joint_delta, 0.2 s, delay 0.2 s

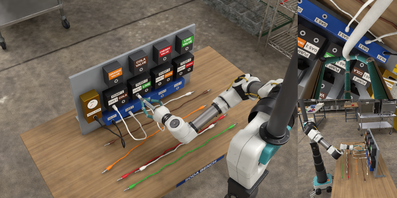R joints 46 35 -97 97 -32 -82 23, 662 -140 169, 95 -21 -24, 22 98 0, 3, tips 0 -8 199, 7 4 200, -6 4 199. Torso joints 469. Base. Camera -214 737 1492, 47 -50 -73, -73 -68 -1

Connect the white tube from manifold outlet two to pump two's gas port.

R518496497473515524509532t500524490i469482483m528483485 B500500500
